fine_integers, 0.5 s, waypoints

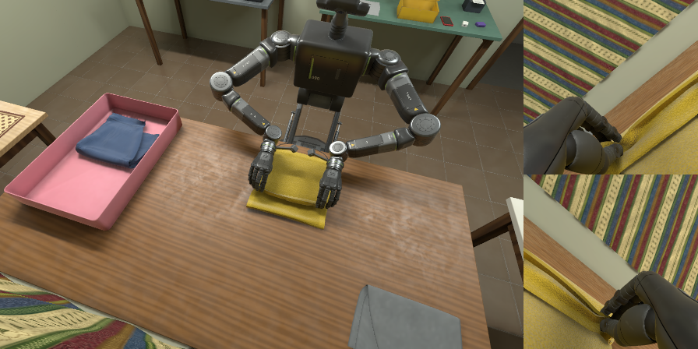R 645 -121 33, 67 0 -74, 74 6 67, 0, tips 15 40 125, 22 56 127, 2 54 127, -13 48 122, -28 50 110. L 643 112 34, 66 1 -75, -75 5 -66, 0, tips 18 -40 124, 22 -56 127, 5 -51 127, -13 -48 122, -28 -50 109. Base. Camera 1143 27 870, -55 -16 -82, -31 95 2
64474,-12105,3341,17309,18398,6641,0,1480,4021,12479,2169,5602,12710,250,5416,12671,-1269,4811,12197,-2764,5009,10952,64303,11164,3360,-17476,18335,-6588,0,1786,-3977,12358,2234,-5561,12715,526,-5108,12691,-1287,-4805,12165,-2815,-5029,10932,0,0,0

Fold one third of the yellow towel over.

63990,-12130,3456,17333,18370,6745,3459,1491,2234,12399,2081,7156,12484,420,7160,12513,-1228,6993,12196,-2767,7106,10920,63878,11172,3434,-17478,18333,-6584,3582,1463,-1982,12405,2101,-7155,12548,395,-7091,12508,-1292,-7029,12116,-2799,-7222,10959,-1,2,0
